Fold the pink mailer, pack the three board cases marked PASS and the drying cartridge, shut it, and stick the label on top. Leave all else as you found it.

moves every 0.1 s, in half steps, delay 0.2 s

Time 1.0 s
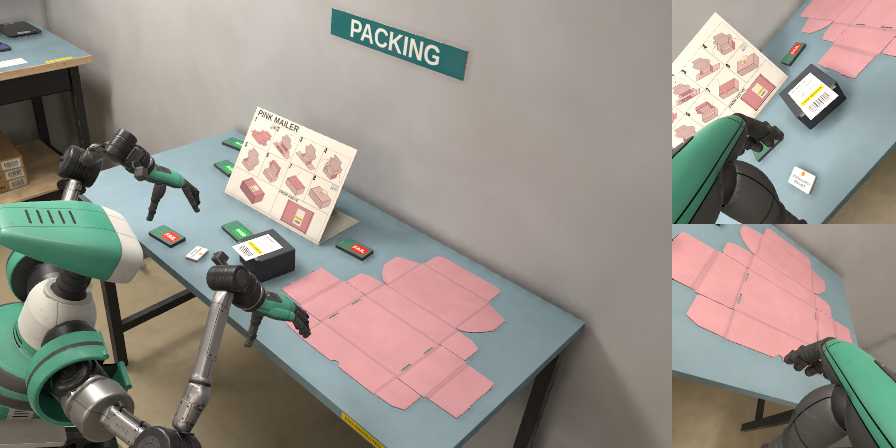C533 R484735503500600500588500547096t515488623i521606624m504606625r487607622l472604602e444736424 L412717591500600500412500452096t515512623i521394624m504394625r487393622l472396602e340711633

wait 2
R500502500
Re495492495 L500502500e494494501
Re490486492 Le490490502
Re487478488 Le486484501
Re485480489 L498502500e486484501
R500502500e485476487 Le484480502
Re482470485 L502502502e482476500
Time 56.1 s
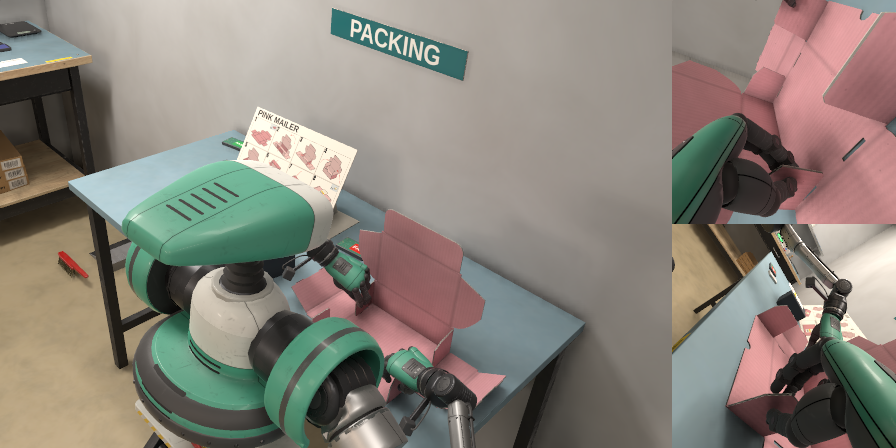C533 R550752488502586550432464564013t515532625i524560625m506560626r490540566l479539559e558714368 L532756558540589522430514570000t514459623i523447625m509448625r490457556l478458551e418729551

Rt500505500i500495500m500494500
Rt500505500i500494500m500495500
Rt500508497i499497498m500496497r500500499
Rt502521490i497492495m499490493r500500497l500500498
Rt504533483i496487493m498485490l501500497
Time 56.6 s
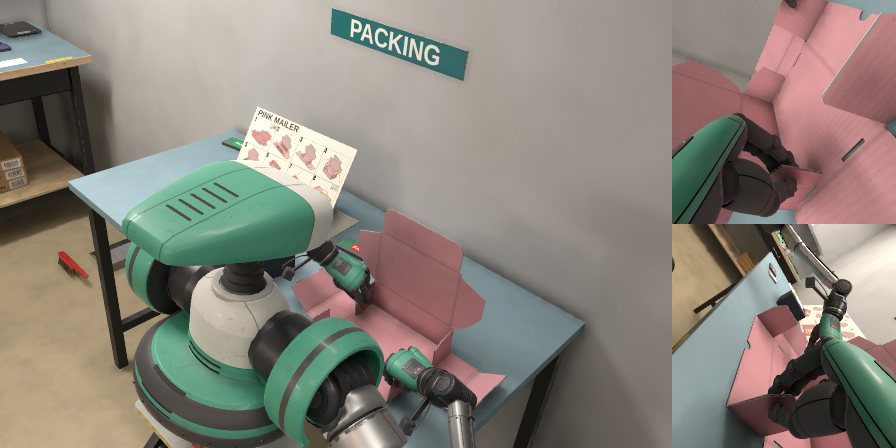C533 R550752488502586550432464564001t515538625i524553626m507554627r490540566l479539559e558714368 L532756558540589522430514570000t514459623i523447625m506448625r490457556l478458551e418729551

R503498503498500502500t505532483i497486493m498484491r500500497
R511490512488498509500m497484491r500500497l501501497
R519484520479494515500r500500497
R526482525472494521500r500500497l500500498
R526484525470494523500r500500497l500500498
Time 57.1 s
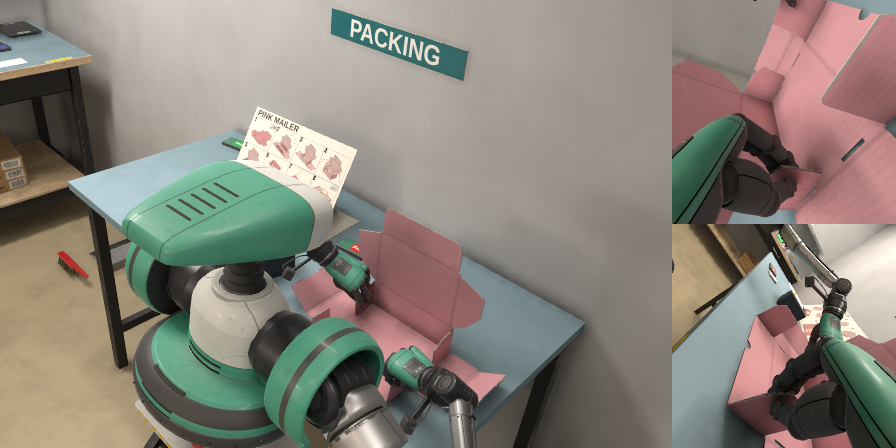C533 R551751489499588548433464565000t516541624i525552624m508554625r490540562l479539556e559714370 L532756558540589522430514570000t514459623i523447625m506448625r490457556l478458551e418729551

R524486525470494523500
R525490527471492525500r500501498l500501498
R525494527471494525500m496483491l500501498
R527496529471494525500
R527500529471494525500m497483490r499501499l500501499
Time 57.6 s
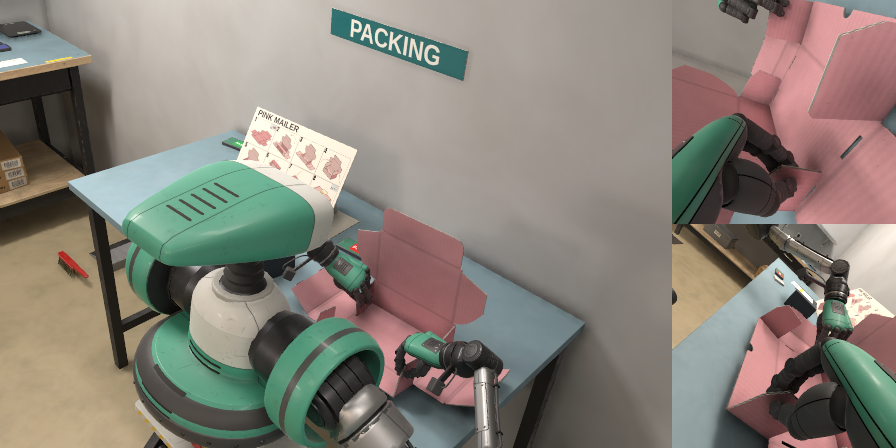C533 R555748493480595524435469569000t516541624i526552624m509554625r491540558l479540553e568720386 L532756558540589522430514570000t514459623i523447625m506448625r490457556l478458551e418729551

R525502531471494527500
R525506531471496525500 Lt506479492i497512495
R525506529474498522500r500501499
R523510528482502512500
R522512526491504504500
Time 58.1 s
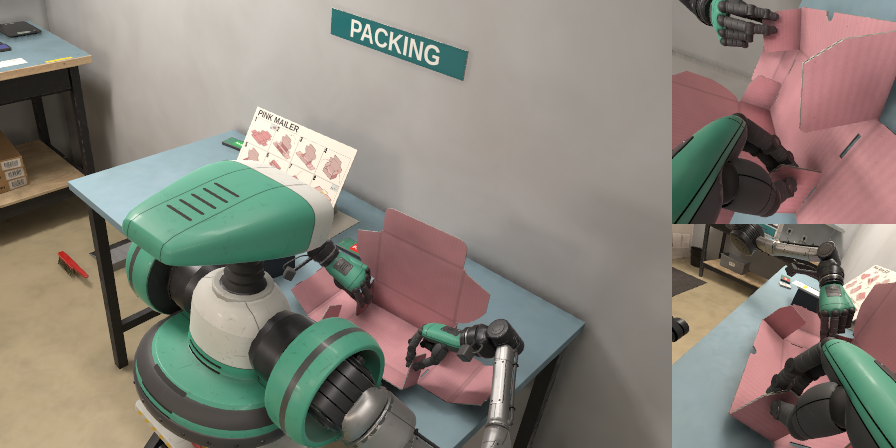C533 R560747499459591499437473573000t515541623i526552625m505554625r490541557l478541551e573724406 L532756558540589522429514569000t514459623i523446625m506448625r490457556l478458551e418729551

R519516522i493485493r500501499
R519520520500504498500
Rt504528485i496483492m499480488
Rt505526487
hold
